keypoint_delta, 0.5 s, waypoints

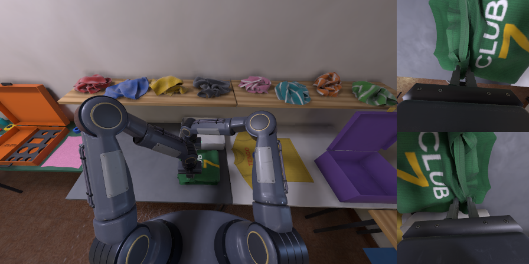R -40 678 442, 1 100 0, -100 1 0, 19. L -39 678 297, 1 100 0, 100 -1 0, 12. Base. Head 0 48. Camera 772, 0 74 67, 100 0 0

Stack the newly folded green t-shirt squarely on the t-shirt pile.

R488502501533497499481502499 L487502501542497498474502499 B500500500 E501500
